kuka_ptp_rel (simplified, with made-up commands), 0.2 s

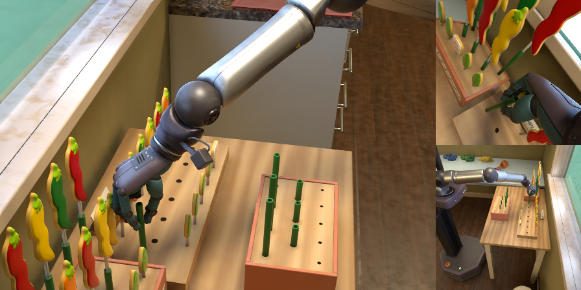R joints -15 84 52 50 103 -32 -151, 653 446 146, 1 0 -100, 76 65 0, 4, tips 14 35 124, 25 55 126, 7 53 125, -10 41 64, -21 39 57. Torso joints 821. Base. Camera 250 1181 863, 28 -78 -56, -94 -34 2

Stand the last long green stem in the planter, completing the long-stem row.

PTP_REL {A1 1.25, A2 -3.82, A3 1.30, A4 2.61, A5 0.85, A6 -2.37, A7 1.25}
GRIP(0.0)
SET_ring({ring_x 0.0, ring_y 0.0, ring_z -1.2})
SET_little({little_x -0.6, little_y 0.0, little_z -0.9})
